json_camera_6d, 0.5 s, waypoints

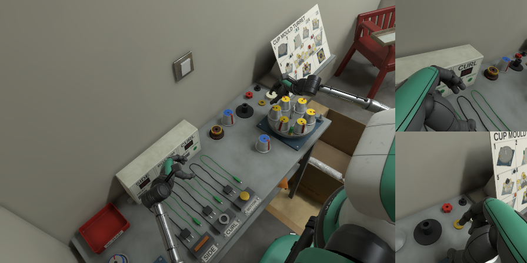R 328 -154 1181, -43 52 74, 9 -79 61, 29, tips 15 15 125, 15 76 126, 6 44 74, -10 40 66, -21 39 59. L -36 133 974, 68 13 73, 50 65 -58, 54, tips 15 -12 125, 24 -81 126, 7 -81 125, -10 -40 66, -22 -39 59. Base. Camera 1000, -10 -62 -78
{"right": {"position": [0.328, -0.154, 1.181], "rotation": [-0.897, -0.326, -0.299, 0.086, -0.791, 0.606], "gripper": 0.029, "thumb": [0.015, 0.015, 0.125], "index": [0.015, 0.076, 0.126], "middle": [0.006, 0.044, 0.074], "ring": [-0.010, 0.040, 0.066], "little": [-0.021, 0.039, 0.059]}, "left": {"position": [-0.036, 0.133, 0.974], "rotation": [0.544, -0.751, -0.375, 0.497, 0.648, -0.577], "gripper": 0.054, "thumb": [0.015, -0.012, 0.125], "index": [0.024, -0.081, 0.126], "middle": [0.007, -0.081, 0.125], "ring": [-0.010, -0.040, 0.066], "little": [-0.022, -0.039, 0.059]}, "base": [0.000, 0.000, 0.000]}

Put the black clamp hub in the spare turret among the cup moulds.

{"right": {"position": [0.238, -0.137, 1.267], "rotation": [-0.921, -0.292, -0.258, 0.075, -0.782, 0.618], "gripper": 0.030, "thumb": [0.015, 0.016, 0.125], "index": [0.015, 0.077, 0.126], "middle": [0.006, 0.044, 0.075], "ring": [-0.010, 0.040, 0.067], "little": [-0.021, 0.039, 0.060]}, "left": {"position": [-0.036, 0.133, 0.974], "rotation": [0.544, -0.751, -0.374, 0.497, 0.648, -0.578], "gripper": 0.054, "thumb": [0.015, -0.011, 0.125], "index": [0.024, -0.081, 0.126], "middle": [0.007, -0.081, 0.125], "ring": [-0.010, -0.040, 0.066], "little": [-0.021, -0.040, 0.058]}, "base": [0.000, 0.000, 0.000]}
